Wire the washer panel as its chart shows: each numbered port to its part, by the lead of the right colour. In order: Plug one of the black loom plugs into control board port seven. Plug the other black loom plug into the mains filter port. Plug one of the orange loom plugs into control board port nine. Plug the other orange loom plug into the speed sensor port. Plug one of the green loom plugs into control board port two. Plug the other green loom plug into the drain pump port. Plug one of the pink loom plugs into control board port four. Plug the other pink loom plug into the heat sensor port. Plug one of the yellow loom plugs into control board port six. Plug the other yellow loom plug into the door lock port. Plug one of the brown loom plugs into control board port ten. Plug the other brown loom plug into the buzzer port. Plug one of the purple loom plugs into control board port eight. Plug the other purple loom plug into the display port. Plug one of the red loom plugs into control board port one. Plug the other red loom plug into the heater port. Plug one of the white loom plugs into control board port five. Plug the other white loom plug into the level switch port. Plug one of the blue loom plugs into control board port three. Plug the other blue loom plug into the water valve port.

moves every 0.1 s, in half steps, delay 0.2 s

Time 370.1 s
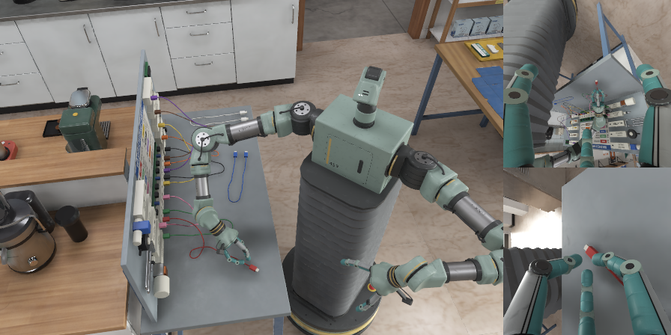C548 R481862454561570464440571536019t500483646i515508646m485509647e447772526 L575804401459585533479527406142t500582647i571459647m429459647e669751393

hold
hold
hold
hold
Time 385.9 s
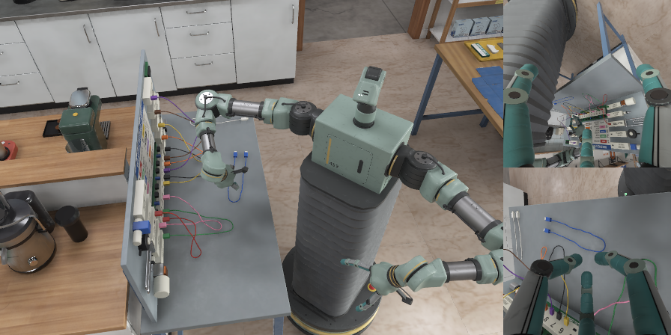C548 R467828527522583551465555424024t500483647i519510646m481510647e450758566 L575804401459585533479527406142t500582647i571459647m429459647e669751393

R527506548508546493500
R527504548508544491500
R525504547506544492500
R524504545506544492500
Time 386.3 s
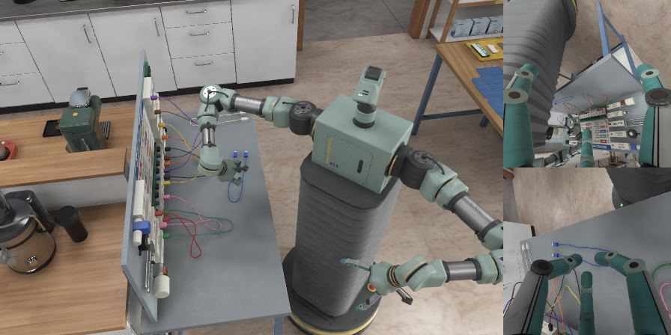C548 R472829535539580546448561440024t500483647i519510646m481510647e454758576 L575804401459585533479527406142t500582647i571459647m429459647e669751393

R522506544505546494500
R518506540504544493500
R518504538504544493500
R517504537504544493500
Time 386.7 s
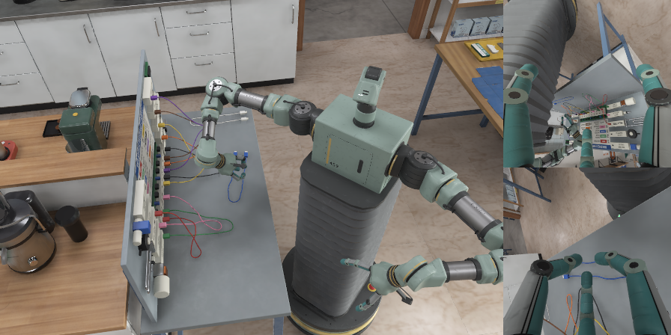C548 R477830543554576536437565458024t500483647i519510646m481510647e460757586 L575804401459585533479527406142t500582647i571459647m429459647e669751393

R517504535503546495500
R514506533501544496500
R516508531501538496500
R514510527500528494500
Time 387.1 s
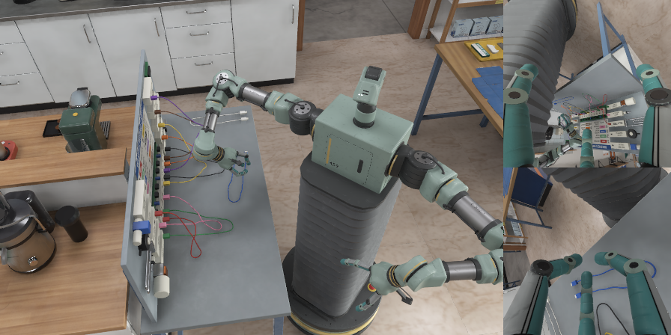C548 R480831549565573521430569479024t500483647i519510646m481510647e467756596 L575804401459585533479527406142t500582647i571459647m429459647e669751393

R510506518501518496500
R505502509
hold
hold
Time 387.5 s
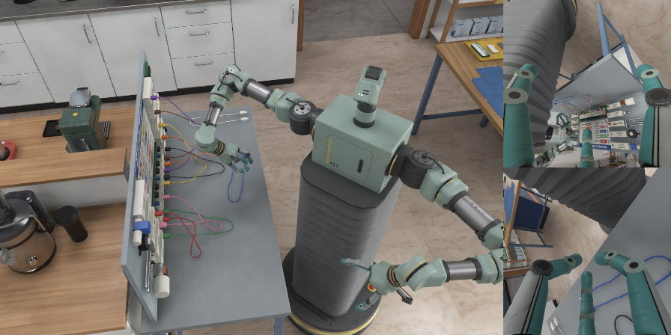C548 R482833553570570509430571491024t500483647i519510646m481510647e470755600 L575804401459585533479527406142t500582647i571459647m429459647e669751393

hold
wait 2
R505498503
hold
hold
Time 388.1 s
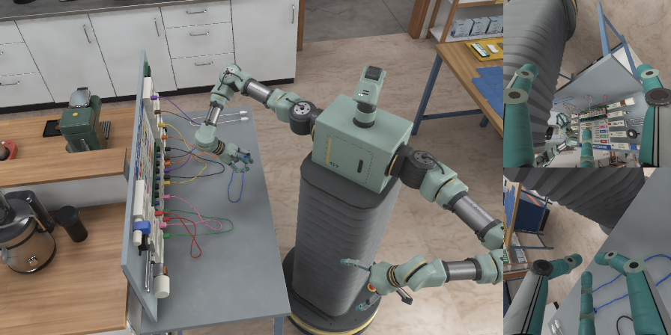C548 R482833553570570509430571491024t500483647i519510646m481510647e470755600 L575804401459585533479527406142t500582647i571459647m429459647e669751393

hold
hold
B497497500
B491491500
R501498504 B484485500
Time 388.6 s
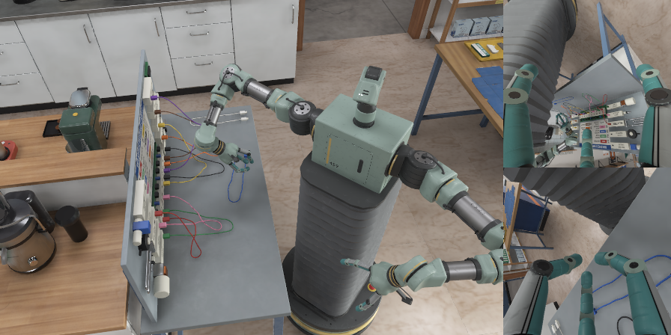C548 R482833553570570509430571491024t500483647i519510646m481510647e470755600 L575804401459585533479527406142t500582647i571459647m429459647e669751393

B478479500
B472472500
B466466500
B460462500
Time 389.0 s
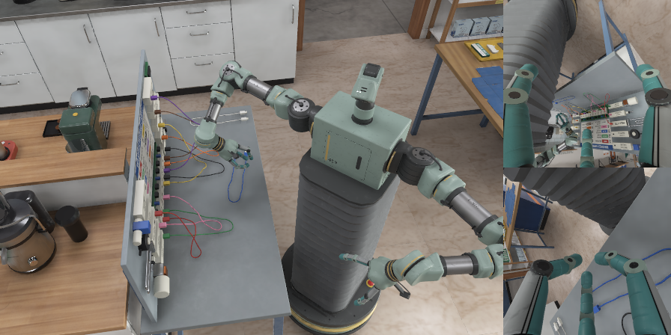C548 R481833562570571510430571491024t500483647i519510646m481510647e469755612 L574805410459585534479527406142t500582647i571459647m429459647e668751405

B456458500
B453454500
B451451500
B448450500
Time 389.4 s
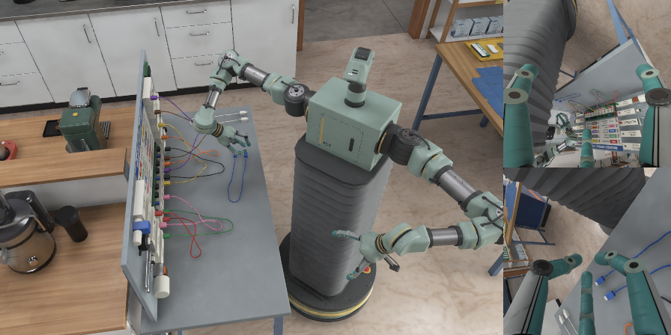C548 R478833586570571509430571491024t500483647i519510646m481510647e466755636 L571804433459585533479527406142t500582647i571459647m429459647e664751429

B447449500
B447448500
B448449500
B449451500
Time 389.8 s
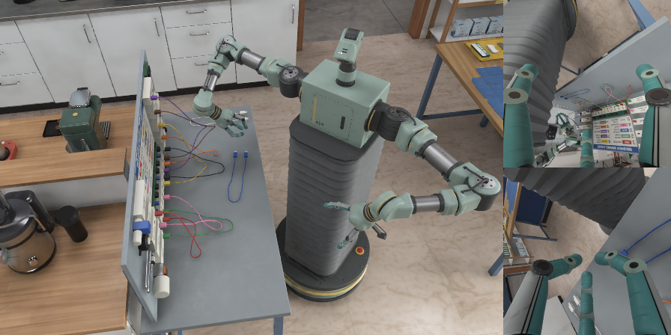C548 R474833615570570509430571491024t500483647i519510646m481510647e461755666 L567804463459585533479527406142t500582647i571459647m429459647e660751458

B452453500
B455456500
B459460500
B463465500
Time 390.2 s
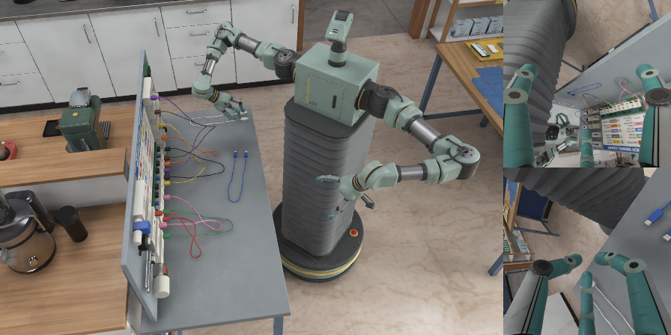C548 R469833644570570509430571491024t500483647i519510646m481510647e457755693 L563804492459585533479527406142t500582647i571459647m429459647e656751486

B469470500
B475475500
B482481500
B488488501
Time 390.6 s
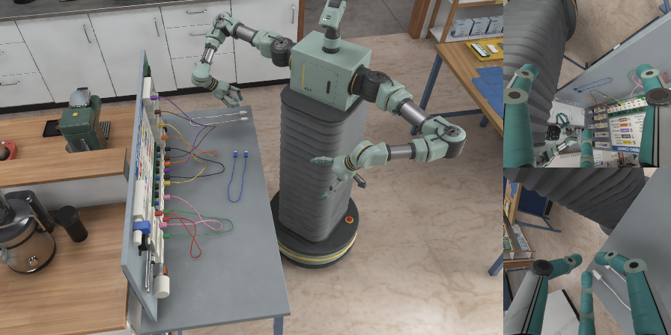C548 R467833664570570509430571491024t500483647i519510646m481510647e455755712 L560804512459585533479527406142t500582647i571459647m429459647e654751504

hold
hold
hold
R500518500 B500500500
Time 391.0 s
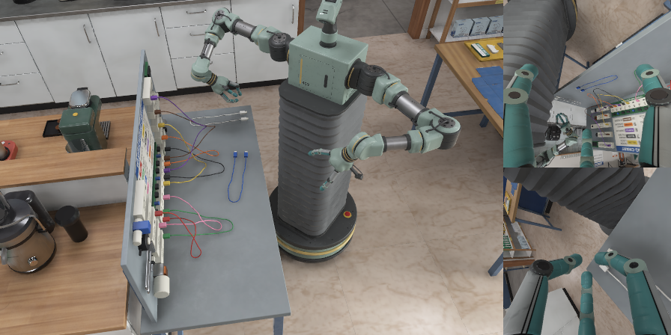C548 R466833670570570509430571491024t500483647i519510646m481510647e454755716 L559804518459585533479527406142t500582647i571459647m429459647e653751509

R496544507
R493574512
R493590511
R496598507
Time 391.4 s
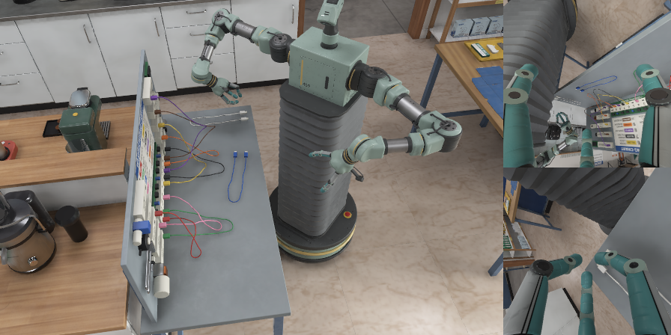C548 R466838669570570510430571491024t500483647i519510646m481510647e452756713 L560804517459585533479527406142t500582647i571459647m429459647e653751509

R501598504
R507584502
R509566503
R507538504
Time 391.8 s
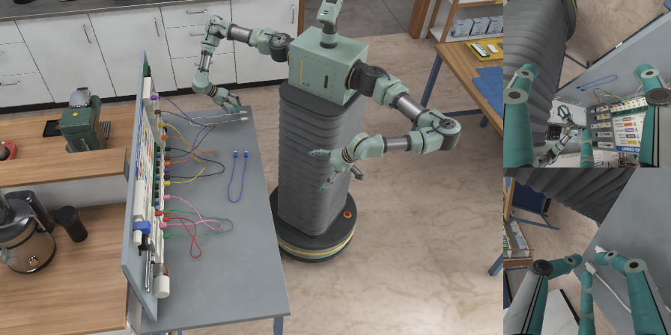C548 R465855670571570510431572491024t500483647i519510646m481510647e444760703 L559804517459585533479527406142t500582647i571459647m429459647e653751509

R505516503
hold
hold
hold
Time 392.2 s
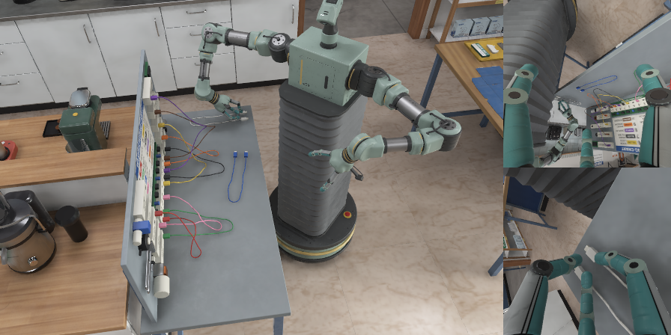C548 R466863671570570510430571491024t500483647i519510646m481510647e442762699 L559804517459585533479527406142t500582647i571459647m429459647e653751509

hold
hold
hold
R500496500
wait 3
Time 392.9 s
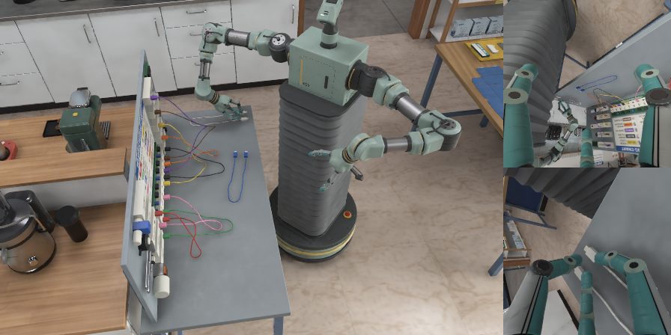C548 R465862670570570509430571491024t500483647i519510646m481510647e442762699 L559804517459585533479527406142t500582647i571459647m429459647e653751509

R515504502500498500500t500494500i501502501m498502500
R526512505t500493500i502502501
R533522507500496500500m498502500
R529528506
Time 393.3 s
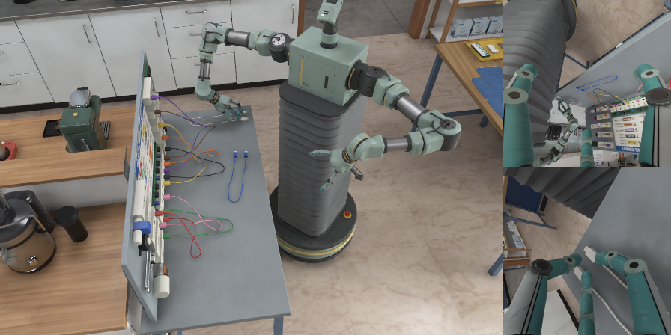C548 R467863671570570510430571490028t500479647i519511647m480511647e442762699 L559804517459585533479527406142t500582647i571459647m429459647e653751509

R520530502e495522485
R509530502e493520483
R502524501e497518489
R500518500e493510485
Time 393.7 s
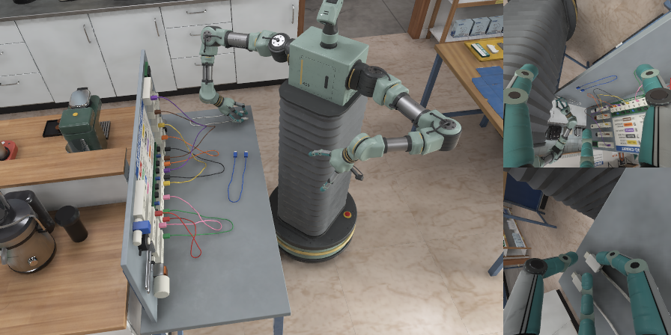C548 R471869671570570511430571490032t500476647i520512647m479512647e441766697 L559804517459585533479527406142t500582647i571459647m429459647e653751509

Re498506494
R502504501
Ri501503500
Ri501504501m499503501
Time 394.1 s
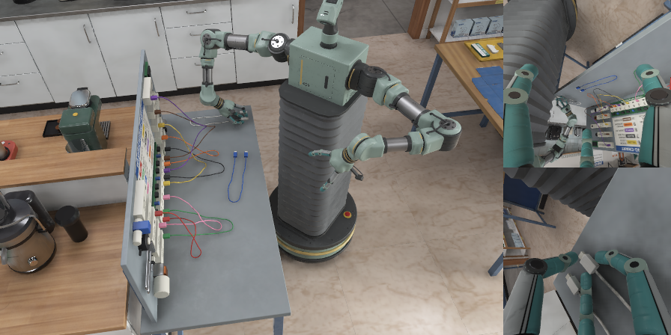C548 R471871671570570511430571490030t500476647i520509646m479510646e440767695 L559804517459585533479527406142t500582647i571459647m429459647e653751509

Ri501505501
Rt500505500i497502501m503501501
R503502503t500513500i490497501m509497501
Rm510497501
R503504503t500503499i496500499m504500499
R502504501t500508494i486495492m513494492
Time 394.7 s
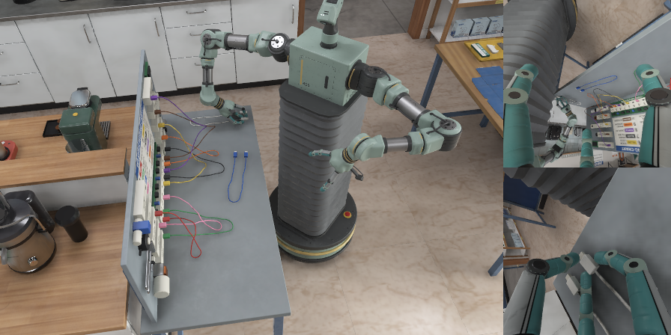C548 R471871671570571511430571490019t500484647i516507647m484507646e440767695 L559804517459585533479527406142t500582647i571459647m429459647e653751509

Rt500515490i476489484m523489484
Rt500521486i470486478m530486478
Rt500517489i468486476m532487476
hold
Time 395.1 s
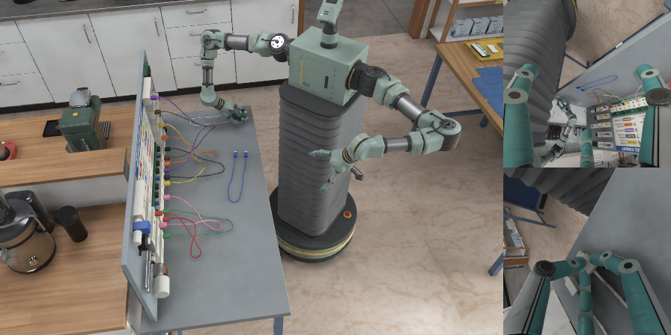C548 R471872671570570511430571490008t500493642i514503645m486503645e440768695 L559804517459585533479527406142t500582647i571459647m429459647e653751509

Rt500514491i468488476
hold
Ri468488475
Rm532488475
R502498501
R502488501
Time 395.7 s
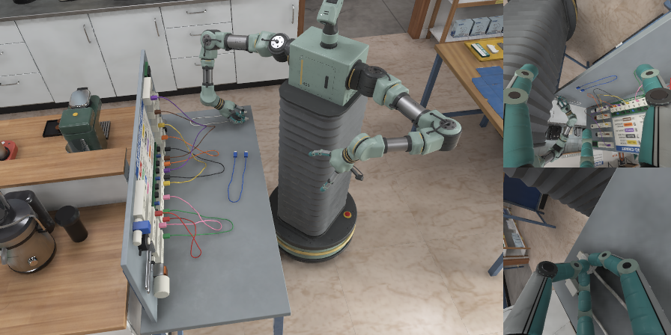C548 R471872671570570511431571490006t500495641i514503645m486503644e440768695 L559804517459585533479527406142t500582647i571459647m429459647e653751509

R502474501
R501448502t500512492i467489475m533488475
R500426500
R502402501
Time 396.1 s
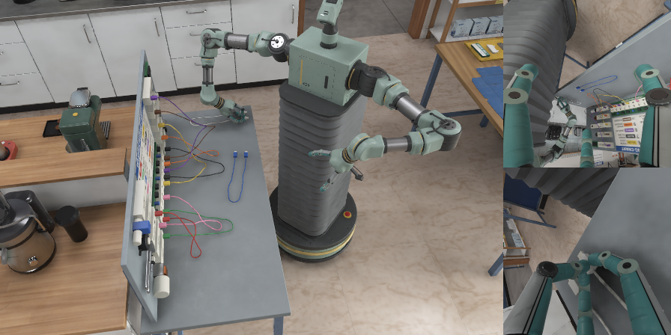C548 R471868671570570511430571490005t500496641i514503645m486503644e441765698 L559804517459585533479527406142t500582647i571459647m429459647e653751509

R502386501
R502378501
R502378501500500500500
R502394501t500511493i466490474m533489475e542470550
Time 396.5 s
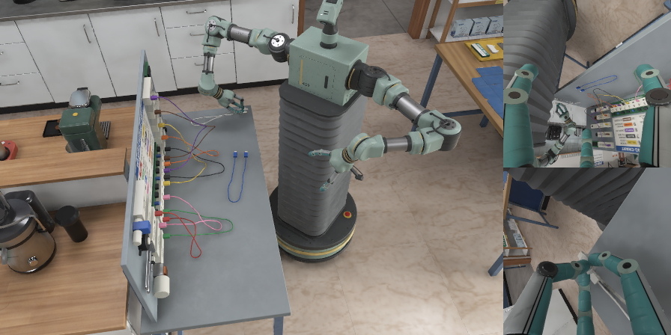C548 R471849671570571511430570489005t500496641i513503645m486503644e448756709 L559804517459585533479527406142t500582647i571459647m429459647e653751509

R502414501e534480536
R502448499
Rm534489474
hold
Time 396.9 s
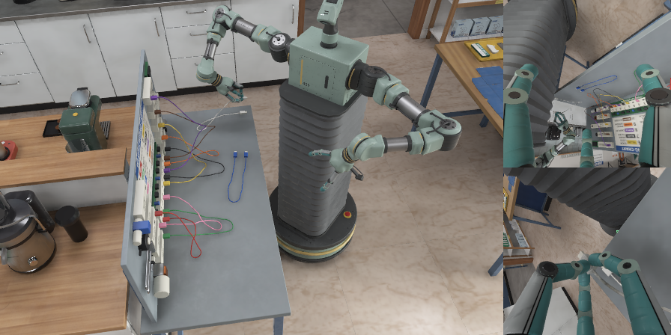C548 R471834671569571510429570489005t500496640i513503645m486503644e455751717 L559804517459585533479527406142t500582647i571459647m429459647e653751509

R502498501t500510494
hold
Ri466490473
Rm535489473
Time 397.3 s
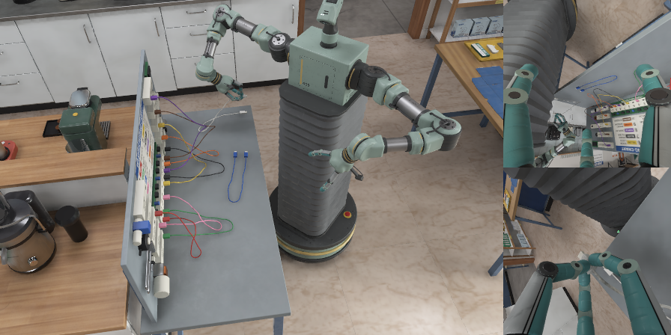C548 R471833671570571511430571489005t500496641i513503645m486503644e455751717 L559804517459585533479527406142t500582647i571459647m429459647e653751509

Ri465490473
R502498501t500509495
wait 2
Ri465490472 B501501500
B506506500
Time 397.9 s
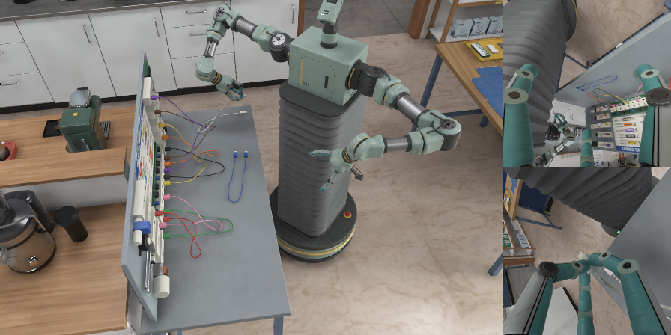C548 R471833671570571511430571489005t500496641i513503645m486503644e455751717 L559804517459585533479527406142t500582647i571459647m429459647e653751509

Rt500508495m536489472 B514514500
B523522500
B530529500
B537535500
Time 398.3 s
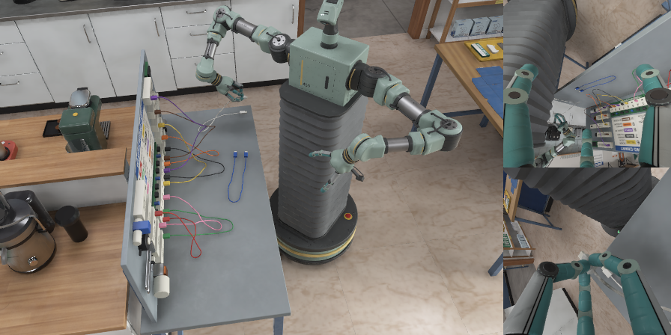C548 R472833666570571510430571489005t500496641i513503645m486503644e456751710 L560804512459585533479526406142t500582647i571459647m429459647e654751502

B542540500
R502498499 B546544500
Rt500507496i464490471m536490472 B549548500
B551550499
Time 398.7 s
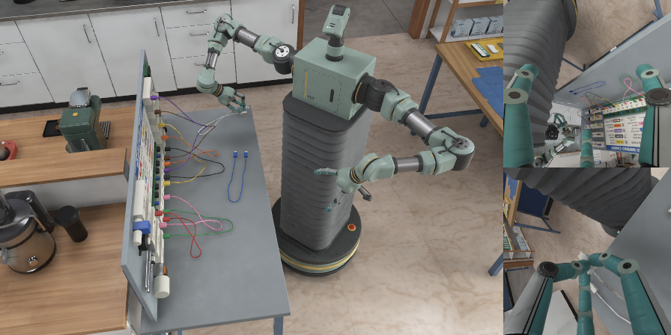C548 R475833641570571511430571490005t500496641i513503645m486503644e459751687 L563805487459585533480527406142t500582647i571459647m429459647e657751479

B551550499
Rt500506496i465491472 B551549500
B549547500
Rt500506497 B546544500
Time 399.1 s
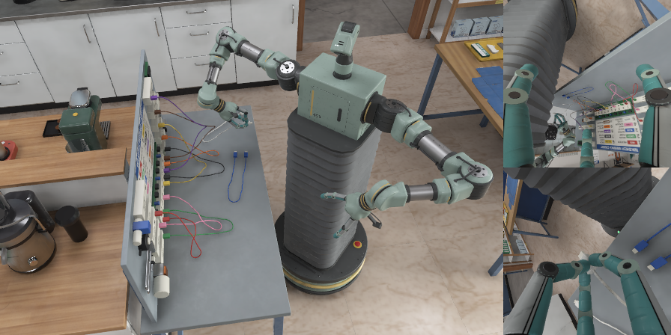C548 R479833613570571511430571490005t500496641i513503645m486503644e463751659 L567804458459585533479527406142t500582647i571459647m429459647e661751450

Ri464491472 B541540500
B536535500
Rt500506497 B530529500
Ri465491472m536491472 B523523500
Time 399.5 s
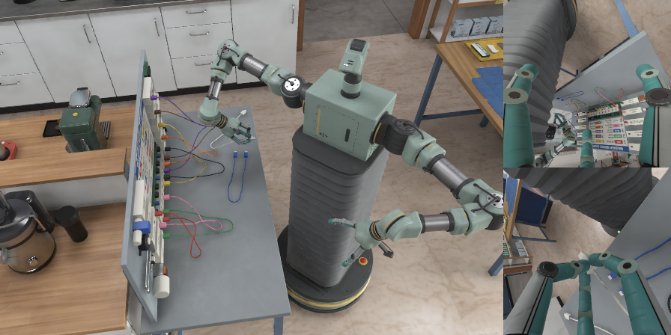C548 R483833588570571511430571490005t500496641i513503645m486503644e467751635 L571805434459585534479527406142t500582647i571459647m429459647e664751426

B515515500
Rt500505497 B508507500
Ri464491472
hold
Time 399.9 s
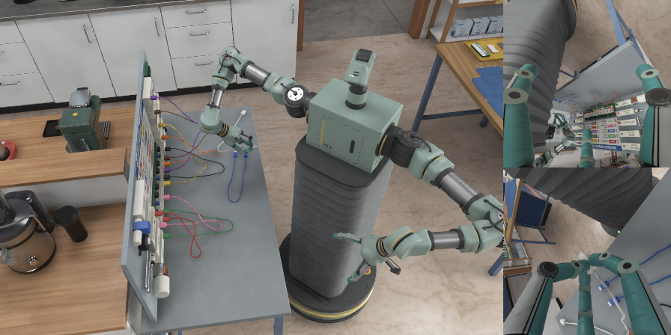C548 R484833578570571511430571490006t500496641i513503645m486503644e468751625 L572805424459585534479527406142t500582647i571459647m429459647e666751417

hold
Rt500505498
hold
Rt500504498
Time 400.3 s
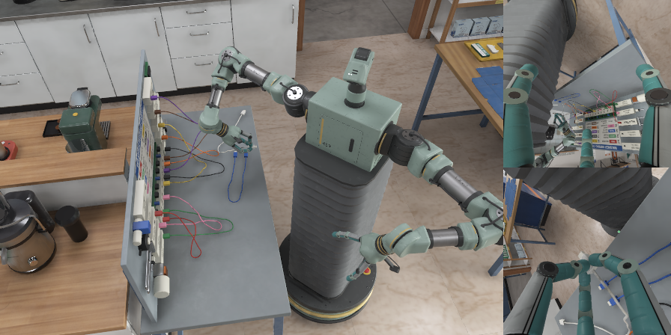C548 R483833580570571510430571489006t500496641i513503645m486503644e468751625 L571804426459585533479527406142t500582647i571459647m429459647e665751416

Ri464492472
hold
hold
hold
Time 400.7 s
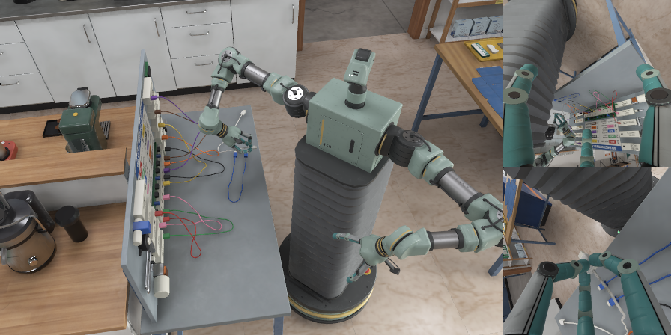C548 R484833579570571511430571490006t500496641i513504645m486503644e468751625 L572804425459585533479527406142t500582647i571459647m429459647e665751416

Rm536492472
hold
R488500489501494502500t500503499
R472504477502486506500
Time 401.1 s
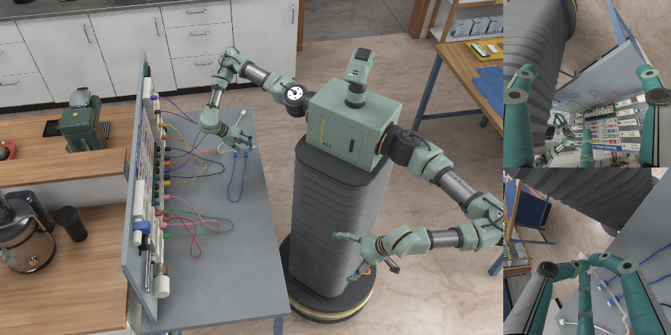C548 R484833579570571510430571490006t500496641i513504645m486503644e468751625 L572804425459585533479527406142t500582647i571459647m429459647e665751416

R462506472502474506500
R463506474501464504500
R468504476501458502500
R472504477499454502500
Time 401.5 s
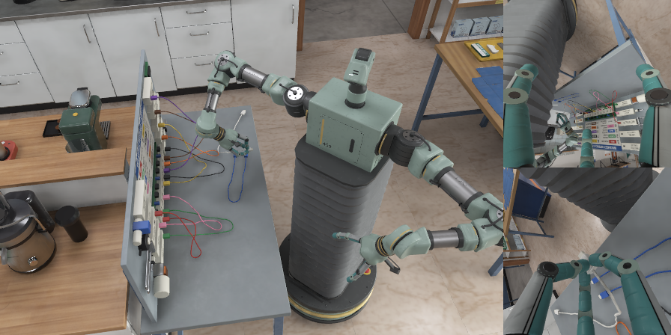C548 R478834575566572520430569481006t500495642i513504645m486503644e462754618 L572804425459585533479527406142t500582647i571459647m429459647e665751416

R473504479499454504500
R473504479499454504500t500503499m537492472
R470504478501454502500
R470504476501454502500
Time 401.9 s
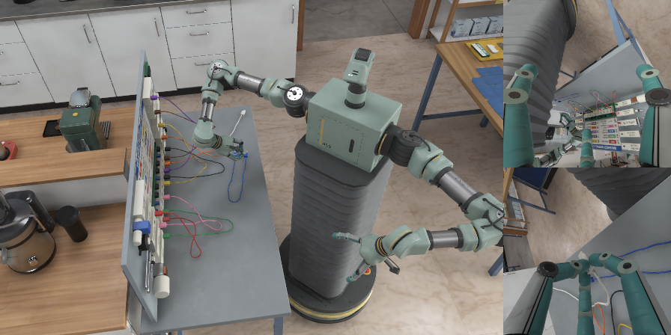C548 R472835572557573538437568462006t500495642i513504645m486503644e455758609 L571804425459585533479527406142t500582647i571459647m429459647e665751416

R468506476501454502500t500502499
R468506476501454502500
R465506475501454502500i464493472
R463506476500454500500
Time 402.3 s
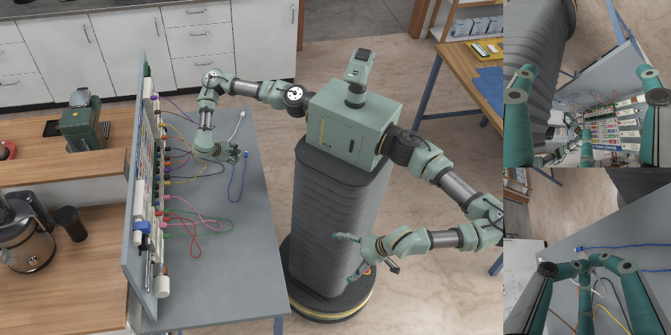C548 R466837568543574552450568446006t500495642i513504645m486503645e450762599 L571804425459585533479527406142t500582647i571459647m429459647e665751416

R463506476500454500500
R463506476500454500500i463492471
R463506476501454502500
R461506476502454501500t500501500m537493472
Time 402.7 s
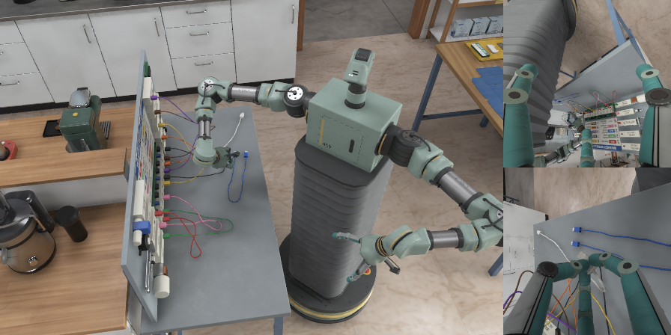C548 R458838563527574562468568434006t500495642i513504645m486503645e447765590 L572804425459585533479527406142t500582647i571459647m429459647e665751417

R461506476502454501500
R461506474502454499500
R461506474502454499500i463493471
R461506476502454499500
